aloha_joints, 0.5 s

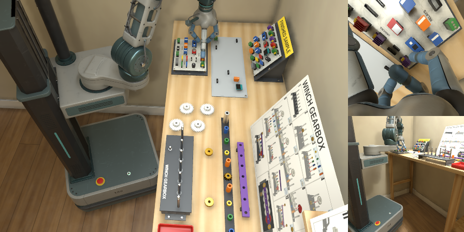R joints 33 -59 20 101 0 58 -43, 547 83 842, 0 0 -100, 36 93 0, 84, tips 0 -126 136, 21 0 157, 0 -23 110, -21 0 157. Torso joints 477. Base. Camera 114 -912 1725, 17 57 -81, 96 -29 -1
[0.569, -1.030, 0.351, 1.770, 0.000, 1.017, -0.743, 0.53, 0.000, -0.126, 0.136, 0.021, 0.000, 0.157, 0.000, -0.023, 0.110, -0.021, 0.000, 0.157, 0.477, 0.000, 0.000, 0.000]

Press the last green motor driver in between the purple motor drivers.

[0.561, -1.021, 0.326, 1.751, 0.000, 1.062, -0.745, 0.53, 0.000, -0.126, 0.136, 0.020, 0.000, 0.157, 0.000, -0.023, 0.110, -0.020, 0.000, 0.158, 0.477, 0.000, 0.000, 0.000]
